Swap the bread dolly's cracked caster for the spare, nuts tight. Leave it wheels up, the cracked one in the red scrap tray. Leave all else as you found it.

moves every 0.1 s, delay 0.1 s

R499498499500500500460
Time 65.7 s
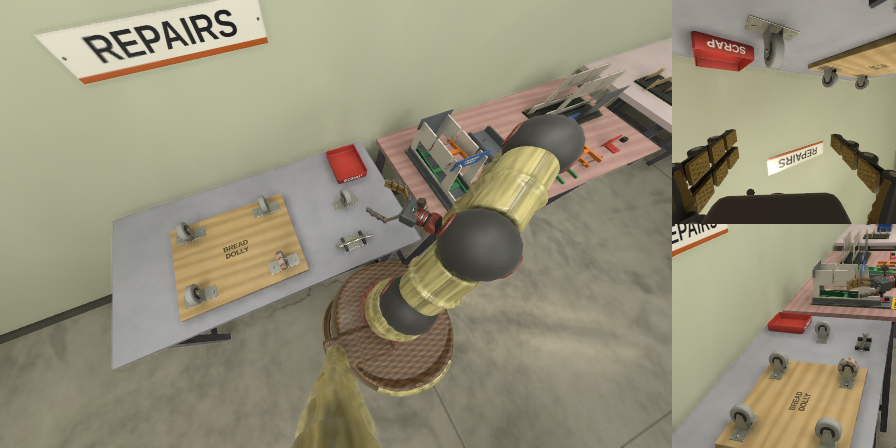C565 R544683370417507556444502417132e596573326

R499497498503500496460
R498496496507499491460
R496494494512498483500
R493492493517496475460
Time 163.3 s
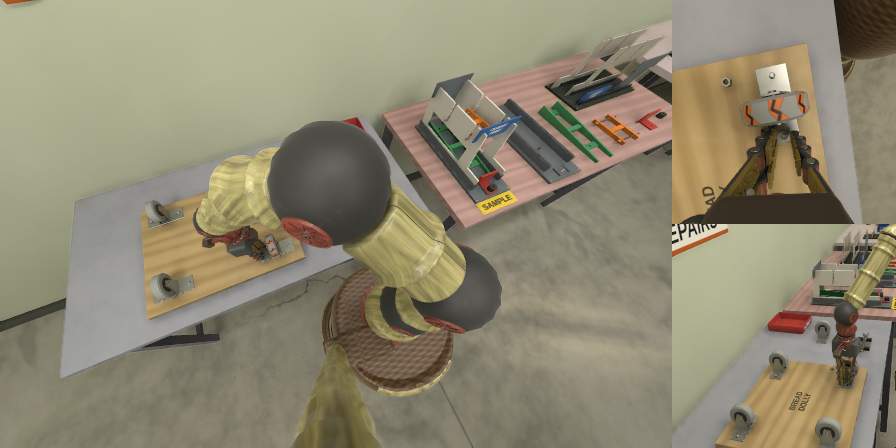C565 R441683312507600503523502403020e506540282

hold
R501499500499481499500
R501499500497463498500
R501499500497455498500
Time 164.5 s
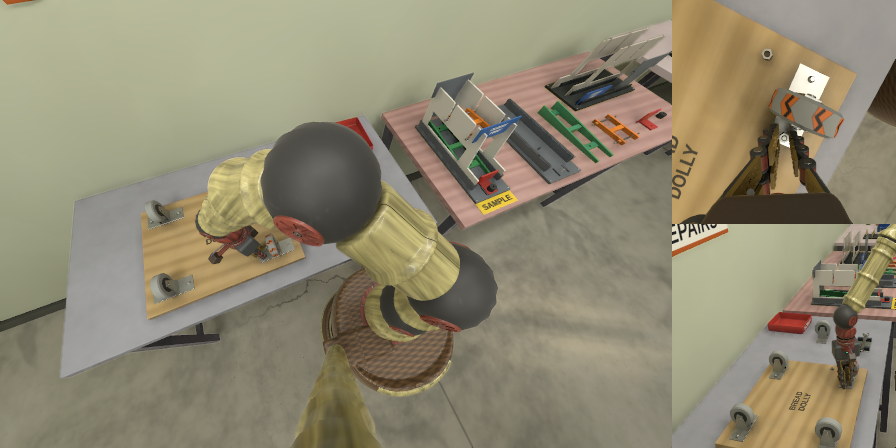C565 R441686313508600503577496436014e504541283

hold
hold
R501498500500497500500
R501498500499483499500
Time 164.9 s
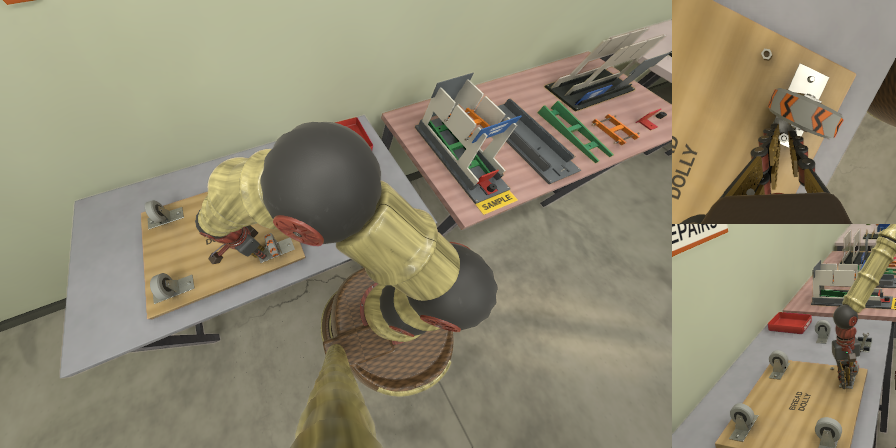C565 R441686313508600503577496436013e504541283

R501498500498466499500
R501498500497452498500
R501498500496443498500
R500498500496439497500
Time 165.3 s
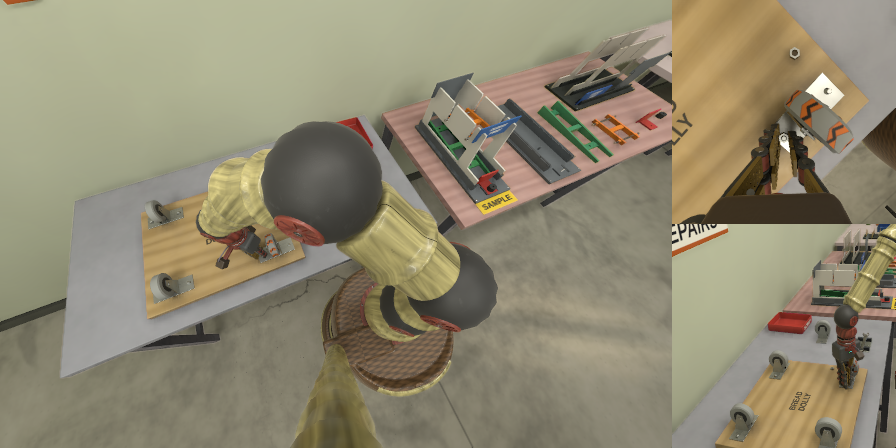C565 R441686313507600504596494473012e504540283

R500498500496439497500
R500498500496439497500
R500498500496439497500
R500498499496438497500
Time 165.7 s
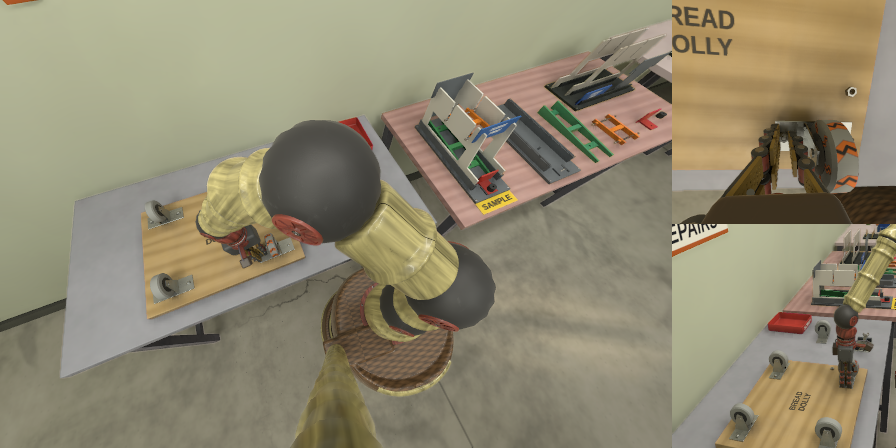C565 R441686313507600504582492556012e503540283

R501498499496438497500
R501498499495438497500
R501498499495439497500
R501498499495439497500
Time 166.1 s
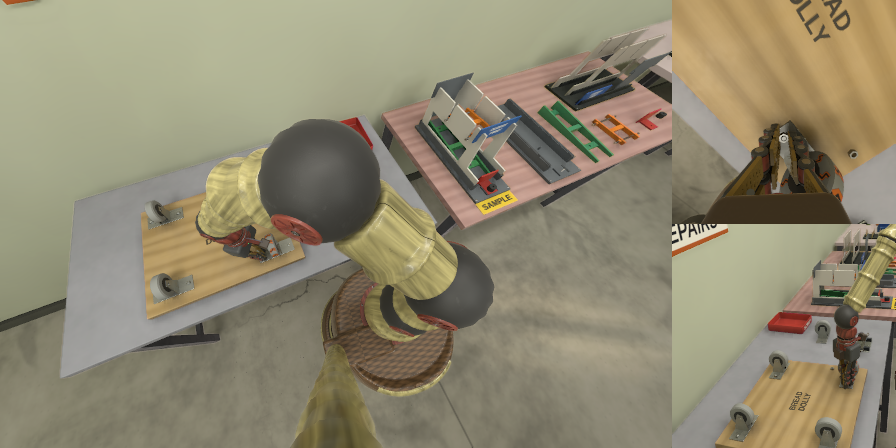C565 R441685313507600504508495600012e503540283

R501498499495439497500
R501498499495439497500
R501498499496439496500
R501498499496439497500
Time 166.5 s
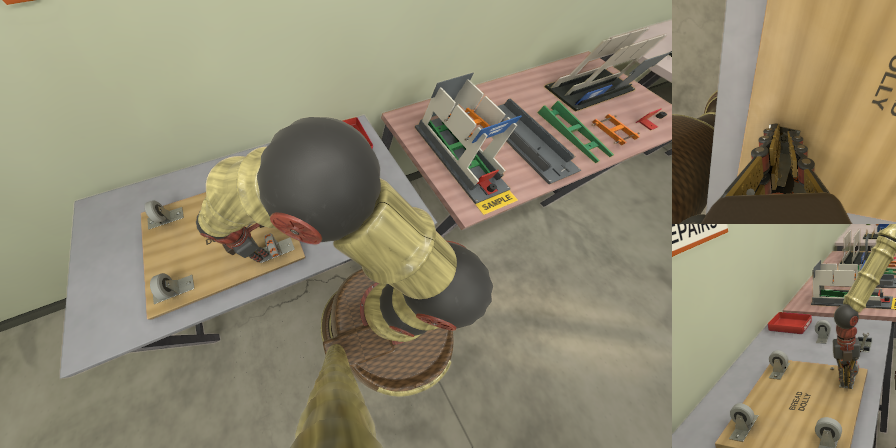C565 R441685313507600504429502570012e503539283

R501498500496439497500
R501498500496439496500
R501498500496440496500
R501498500496446497500
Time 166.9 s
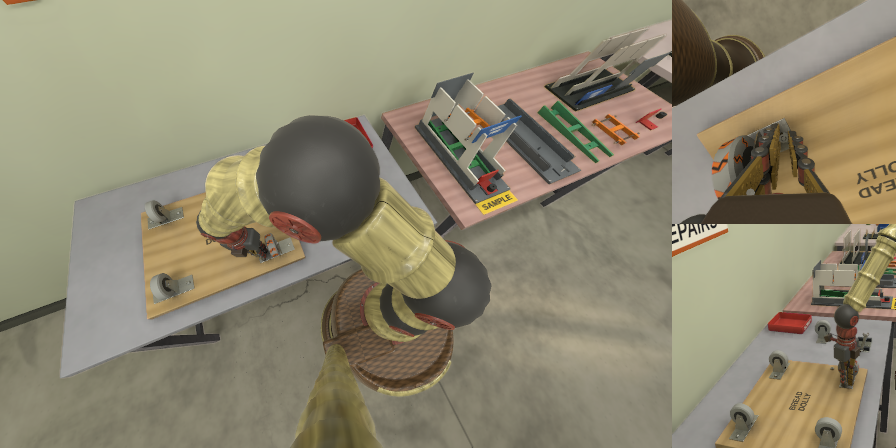C565 R441685313507600504401507490012e503539283

R501498500497456498510
R501498500498474498509
R501498500499490499500
hold
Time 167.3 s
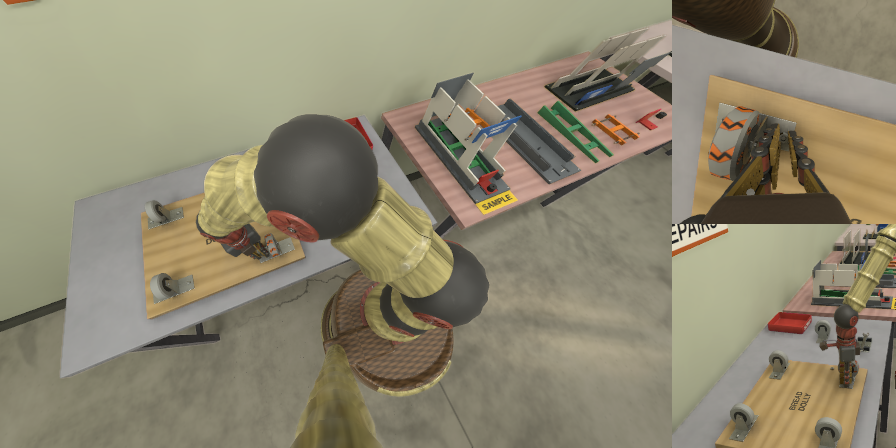C565 R441685313507600503425508434012e503539284

hold
hold
hold
hold
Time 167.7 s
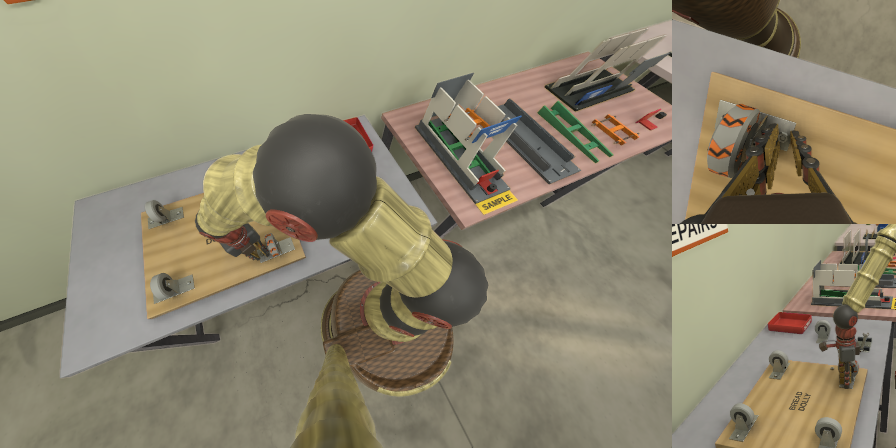C565 R441685313507600503427508433021e503539284

R502498499
R501494498501505500500
R501491499501513500500
R501491499502531501500
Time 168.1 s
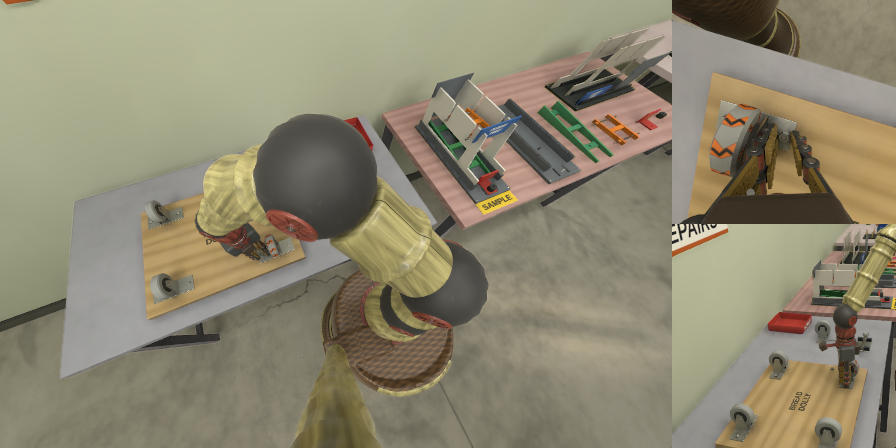C565 R441685313508600503425508435021e503539283

R501495499504549502500
R500498499505559502500
R500499499504561503500
R501499499504561503500
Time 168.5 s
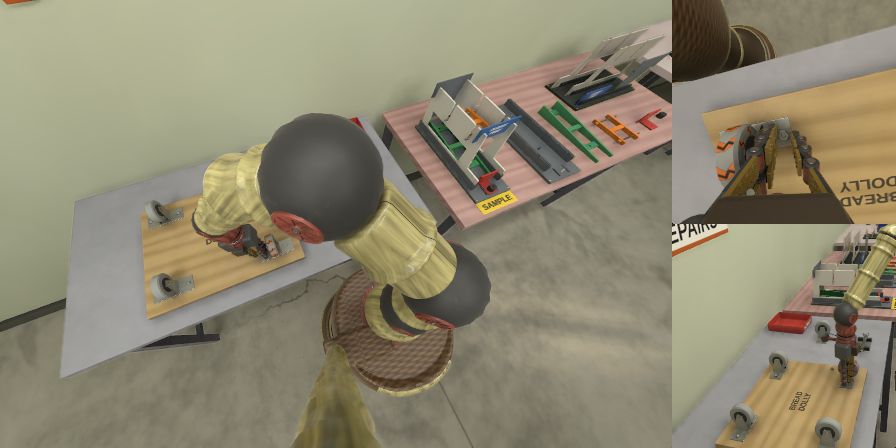C565 R440683313508600504401508490021e504538283

R502498499504561502500
R502498500504561502500
R502498500504561502500
R502498500505561503500
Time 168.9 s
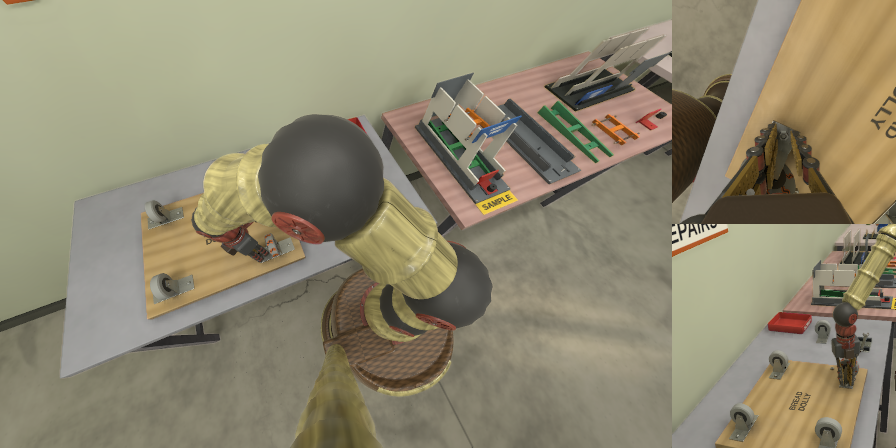C565 R441683312508600503429503570021e504539283

R502498500505561503500
R502499499504561502500
R501498499504561502500
R501498500504561502500
